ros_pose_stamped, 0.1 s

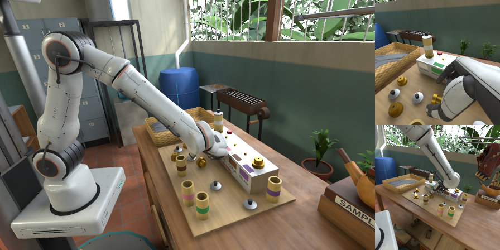R 542 179 92, -33 50 -80, 83 55 0, 45, tips 21 21 177, 22 112 178, 9 62 105, -14 57 94, -31 55 84. Base. Camera 518 -566 568, -3 91 -42, 100 0 -7
pose: {position: {x: 0.5422, y: 0.1794, z: 0.0917}, orientation: {x: -0.447, y: -0.836, z: -0.150, w: 0.280}}
gripper: {position: 0.0450}
thumb: {thumb_x: 0.0213, thumb_y: 0.0208, thumb_z: 0.1765}
index: {index_x: 0.0218, index_y: 0.1121, index_z: 0.1784}
middle: {middle_x: 0.0091, middle_y: 0.0622, middle_z: 0.1049}
ring: {ring_x: -0.0139, ring_y: 0.0568, ring_z: 0.0940}
little: {little_x: -0.0306, little_y: 0.0552, little_z: 0.0843}
base: {forward: 0.0000, left: 0.0000, turn_left: 0.000}

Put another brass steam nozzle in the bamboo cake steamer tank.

pose: {position: {x: 0.5422, y: 0.1792, z: 0.0913}, orientation: {x: -0.447, y: -0.836, z: -0.150, w: 0.282}}
gripper: {position: 0.0438}
thumb: {thumb_x: 0.0213, thumb_y: 0.0228, thumb_z: 0.1765}
index: {index_x: 0.0208, index_y: 0.1111, index_z: 0.1784}
middle: {middle_x: 0.0092, middle_y: 0.0622, middle_z: 0.1044}
ring: {ring_x: -0.0139, ring_y: 0.0568, ring_z: 0.0942}
little: {little_x: -0.0304, little_y: 0.0551, little_z: 0.0842}
base: {forward: -0.0001, left: 0.0002, turn_left: 0.000}
